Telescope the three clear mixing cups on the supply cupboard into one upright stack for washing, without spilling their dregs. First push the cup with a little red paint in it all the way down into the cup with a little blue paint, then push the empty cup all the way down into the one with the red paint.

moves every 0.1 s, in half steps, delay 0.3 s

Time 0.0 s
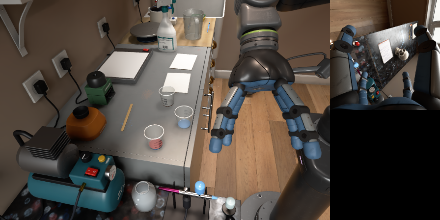C541 R538573306494571429409467474150t500414647i586500647m500586647r414500647e633525351

hold
R497500503500496506500t500506500i494500500m500494500r506500500
R495502506503490515500t500512500i489500500m500489500r511500500
R488506514506480534500t500509500i493500500m500493500r507500500
R482510521509468555500t500502501i495500501m500495501r505500501
R470512532515456573500t500497500i499500500m500499500r501500500
R462516541521448583500t500500499i497500499m500497499r503500499
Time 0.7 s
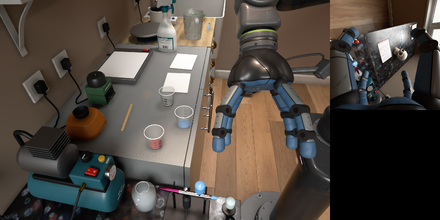C541 R537573306492571430412462471139t500423647i577500647m500577647r423500647e633525351

R453518549529444587500t500502499i498500499m500498499r502500499
R449522557533442588500i501500500m500501500r499500500
R445522559538442585500t500505501i494500501m500494501r506500501
R444524560542442583500t500502500i499500500m500499500r501500500
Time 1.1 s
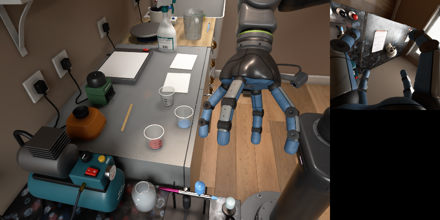C541 R532576312479571433448434446135t500423647i574500647m500574647r426500647e636524353

R443524559549442581500t500502501i496500501m500496501r504500501
R444524560554442579500t500499499i502500499m500502499r498500499
R445524559559444573500
R444524560561444570500
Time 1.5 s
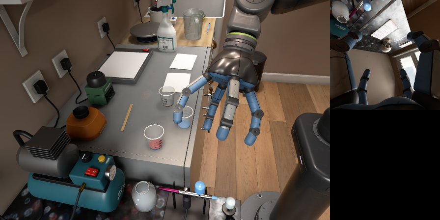C541 R521580323464571439509438422128t500427647i571500647m500571647r429500647e635523360

R443524559567442567500
R443524559571442562500r499500500
R444524557574442558500
R444524557575444553500e471506541
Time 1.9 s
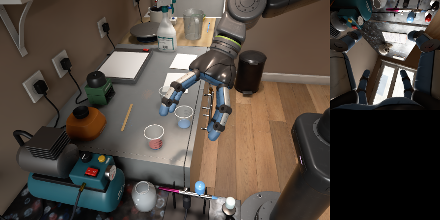C541 R511584334451572450558484420131t500426646i573500647m500573647r427500647e632522368

R449524551572448545500e473506522
R460522542563458534500e476506506
R468520535553464527500e481504494
R470518532547470522500e482502485
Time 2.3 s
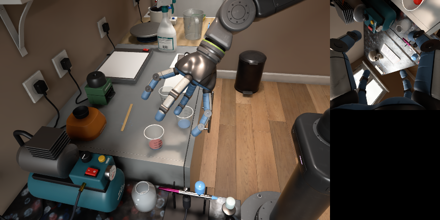C541 R500589345440572464578540452131t500426646i573500646m500573646r426500646e627523379

R474516528543472518500e482502477
R477514525540474515500e484502476
R478516523538476514500e484502476
R478516523538476511500e482504477
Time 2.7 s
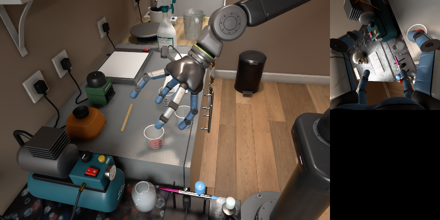C541 R493593352436572474576564488131t500426646i573500646m500573646r426500646e622524379

R477518525539476509500e481504479
R475520526542474509500e478506476
R475522526545472512500e478506473
R475526526546472510500e476508469
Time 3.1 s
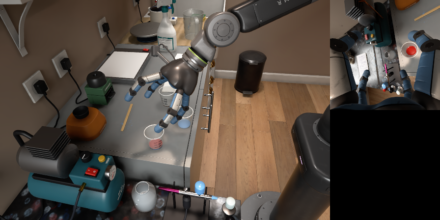C541 R489596357433572481570569516131t500426646i573500646m500573646r426500646e619525375

R474528528549470507500e473510470
R474526525547472506500e473510470
R479524522541476504500e478510473
R484518516531482503500e484508479
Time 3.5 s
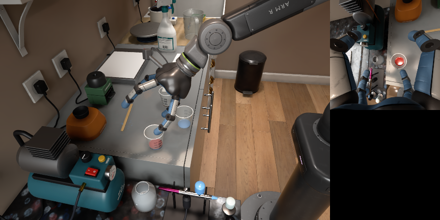C541 R485600361432572489560565547131t500426646i573500646m500573646r426500646e615526370

R490514512521488502500e489506485
R495508506512492502500e494504492
R499506502506496500500
hold
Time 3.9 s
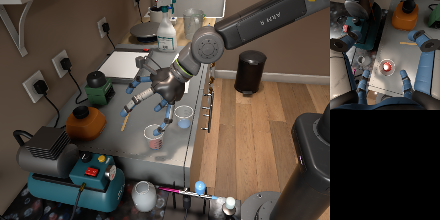C541 R481604365431572496550552569131t500426646i573500646m500573646r426500646e611528366

R500500500500500500500
hold
hold
R503518497t500506500i494500500m500494500r505500500
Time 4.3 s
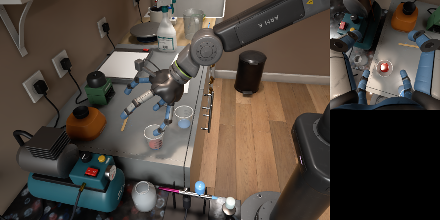C541 R480605366431572497548549573131t500426646i573500646m500573646r426500646e610528364

R504536495t500512500i489500500m500489500r511500500e491504489
R504556495t500512500i487500500m500487500r512500500e483508486
R503560497t500508500i487500500m500487500r512500500e480510486
R501560498t500505500i487500500m500487500r512500500e478510489
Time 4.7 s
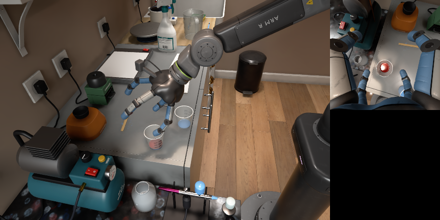C541 R481606366431572497548549573125t500429646i570500646m500570646r429500647e610528364

R500550497t500504500i489500500m500489500r512500500e481510492
R498540499t500505500i495500500m500495500r505500500e484508494
R498530499t500507500i497500500m500497500r505500500e487506497
R500518500t500499500r501500500
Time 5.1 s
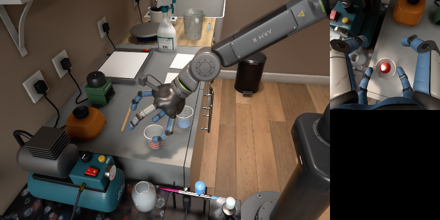C541 R481617365431572497548549572098t500440646i555500646m500555646r443500646e607530362

Rt500499501i494500500m499493500r507500500
Rt500500501i491500499m499491499r508501499
Rt500505500i489500499m499489499r511501499
hold
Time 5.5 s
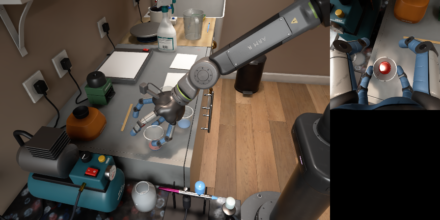C541 R481622365431572497548549573091t500444646i550500646m501551646r448499647e604531361

hold
Rt500503500i509500501m497504500r497503500
Rm496506500r496504500
Rm495506500r496505500
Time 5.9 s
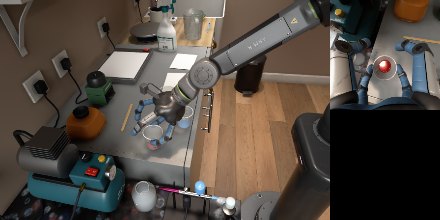C541 R481622365431572497548549573082t500448647i540500646m503546646r453497646e604531362

hold
hold
Rr501502500
R500498500m498499501
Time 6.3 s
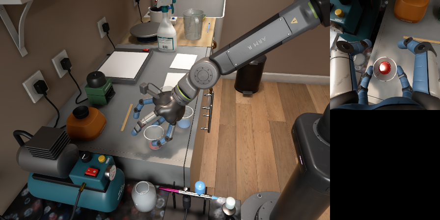C541 R481622365431572497548549573086t500450647i549500647m500552646r449500646e604531362

R500486503r502501501
R505468507500502500500m499498501e517494486
R511442515500506500500m500497500r503500500e533490473
R518422523500510500500m500496500e545486465
R529414540500516500500m500496499e556484468
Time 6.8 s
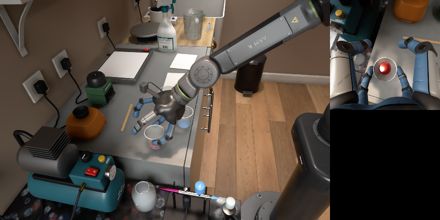C541 R481620365431572497548549573087t500450647i549500647m499553647r448501647e604531361

R540420552500520500500m500496499r503500500e558484478
R546440560500518500500m500496499e553484490
R546460563500516500500e545488496
R539480554m499497500e533492499
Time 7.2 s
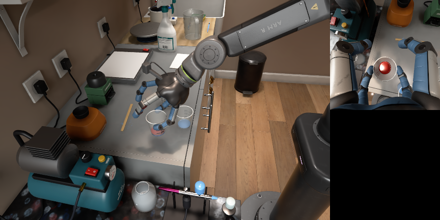C541 R485607370431572502553549569085t500450647i549500647m500551647r449500647e611529356

R529492540500506500500r503501499e521494500
R516498521m498497500
R507500511r503502499
hold
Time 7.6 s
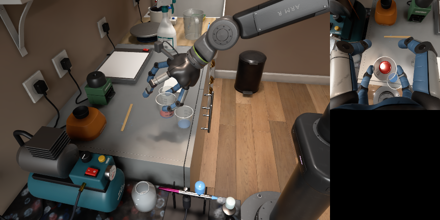C541 R493600381431572508559549564084t500450647i549500647m501550647r450499647e620526355

hold
hold
R523500509501500498500e518496500
R546504520m497497500e536492501
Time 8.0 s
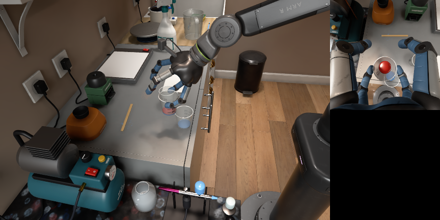C541 R494600383431572508559550564084t500450647i549500647m501550647r450499646e622526356

R557510525503500497500r502503500e541492501
R552516523501500496500e532496496
R537520515e519498493
R525524511e508500494
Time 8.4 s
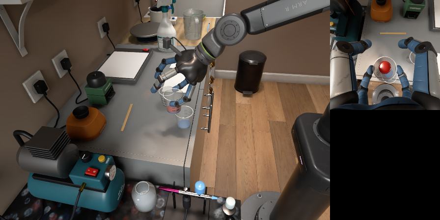C541 R499600385431572509559549564084t500450647i549500647m500550647r450499646e624525356

R512530505r503502500e497502495
R506536502e488502498
R502540501m498496499e485502506
R502542501
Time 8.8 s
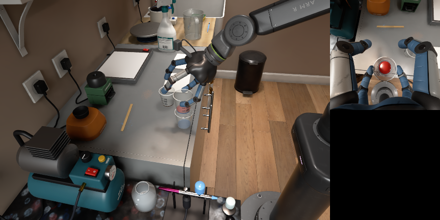C541 R506604388432573509560548564084t500450647i549500647m500550647r450500646e629524355

R500538500r504502500
R500532500
R500526500
R500520500
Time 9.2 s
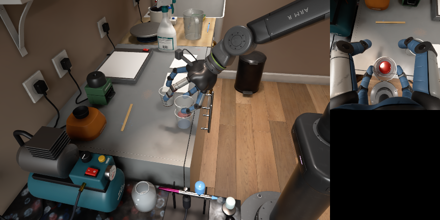C541 R506611388433573509560547564084t500450647i549500647m500549646r449500647e627525356

Rm498497500
Rr504503500
hold
R500502500m497498500
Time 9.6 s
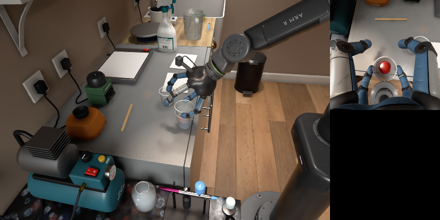C541 R506616388433573509560547564083t500450647i549500647m500549646r450500647e625525358

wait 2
R500498500t500498500i503500500m496501500r500503499
Rt500492500i509500500m496508501r493503500
R500494500t500487500i514500500m496515500r485503500
R498492499t500483500i517500500m498522499r478503499
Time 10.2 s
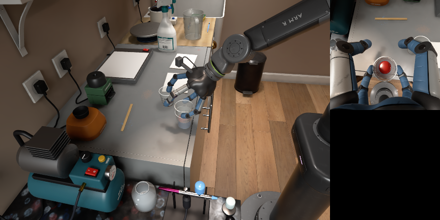C541 R506616388433573509560547564083t500450647i549500647m501549646r451500647e624525359

R499480502t500486500i514500500m502517499r482499499
R499466504m503509500r491498500
R493448515500502500500
R487436531500506500500m501499500
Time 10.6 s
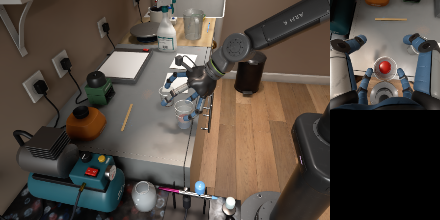C541 R506615388433573509560547564116t500435647i565500647m497567647r434503647e625525358

R476444556500510500500i501500500
R470460576500514500500r500499500e457514479
R461482593500518503500e432520482
R457500600500520503500e418526486
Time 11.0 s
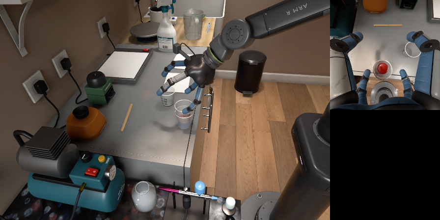C541 R505605392433573510562547563126t500429647i570500647m500571647r429501647e626525355

R459518599500520503500
R465532588499516502500
R474536567500512500500
R481534547
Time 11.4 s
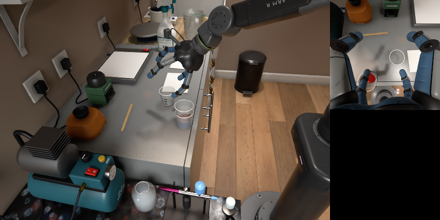C541 R498602408434573518568548556126t500429647i571500647m500571646r429500647e616528352

R489522525
hold
hold
R500500500
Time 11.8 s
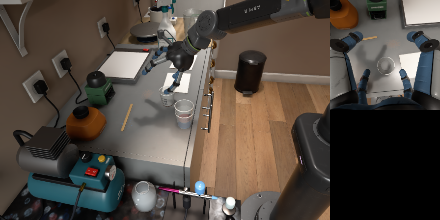C541 R493609420435573522571548551126t500429647i571500647m500571646r429500647e604533354

hold
Rt500501500m500499500
R497510500t500507500i494500500m500493500r506500500
R496526499499500502500t500512500i489500500m500488500r511500500
R496538499i489500500m500488500r511500500
R497542497t500507500i489500500m500488500r511500500
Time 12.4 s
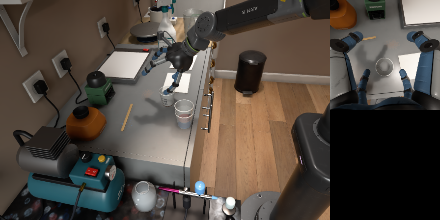C541 R493609421435573522571548551125t500430647i571500647m500570646r429500647e602533355

R498540499t500504500i489500500m500489500r511500500
R498536499t500504500i490500500m500495500r510500500
R500530500t500505500i495500500m500495500r505500500
R500526500t500507500i497500500r504500500
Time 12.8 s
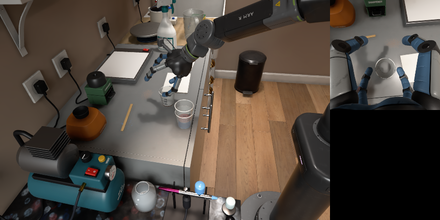C541 R492616420435572522571549551099t500441647i558500647m500556646r442500647e601534357

R500520500t500498500i496500500m499495500r504501500
Rt500499500i492500499m499491499r508501499
Rr508501499
Rt500505500i490500499m499488499r511502499
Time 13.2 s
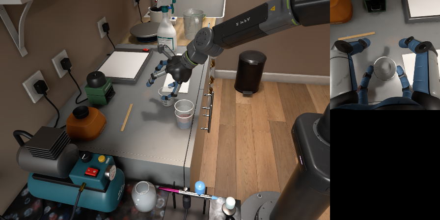C541 R492621420435572522571549551087t500448647i551500647m501551646r449499647e599534358

Rt500505499i493500499m498490499r510502499
Rt500502500i507500501m497503501r498503500
Rt500502500m496505500
Rt500501500m495506500r496505500
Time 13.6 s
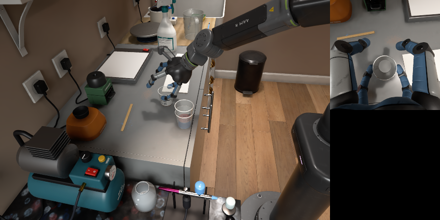C541 R492622421435572522571549551082t500448647i541500646m503546646r453497646e598535359

Ri504500500m496503500
Rr499503500
hold
Rm498499500r501502500
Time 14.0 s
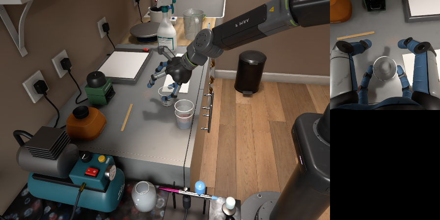C541 R492622421435572522571549551085t500450647i549500647m501551647r449499646e598535359

R500486497m499498500
R500466494
R502432486502494501500m499497500r502501500
R505406475502488501500m500497500
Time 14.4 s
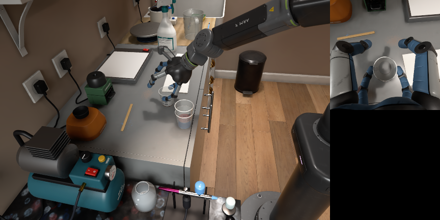C541 R492622421435572522571549551086t500451646i550500647m499552647r449501646e598535359

R509392455500482500500r503500500
R512394437500478500500m500496499
R515414421500478500500r503500500
R517438412500480500500r503501500
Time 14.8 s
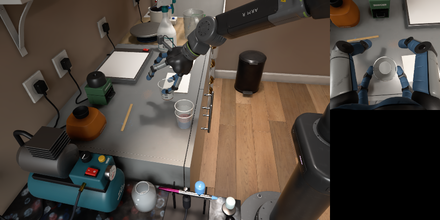C541 R492609417433572519568549554085t500451646i550500647m500552647r448501647e603532357

R516464416498486499500e550486490
R511482434500492500500r503501500
R506494458r503501500
hold
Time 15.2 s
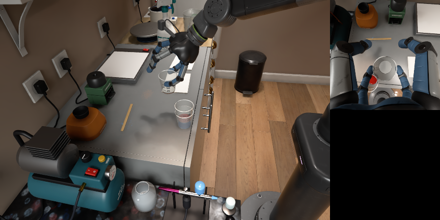C541 R495594403431572510561549563083t500451646i550500647m500550646r449500647e616527357

Rr503501500
Rm498497500
Rr503502500
R501500498
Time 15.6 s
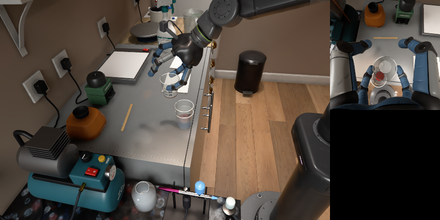C541 R496593395431572509559549564083t500451646i550500647m501550646r450500647e621526355

R515502489498500499500
R535504474497500497500m498497501e531498482
R548508465r504502500e540500468
R547512463497500497500e538502464
R536518473498500496500m497497500e529502475
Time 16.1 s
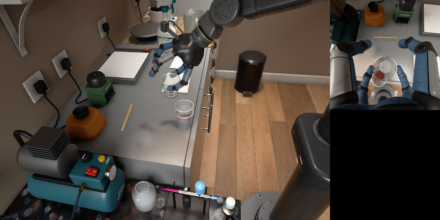C541 R497593395431572508559549564083t500451646i550500647m500550646r450500647e621526354

R527524481m497497499r503502499
R516530490
R507536495
R501542498r503503499
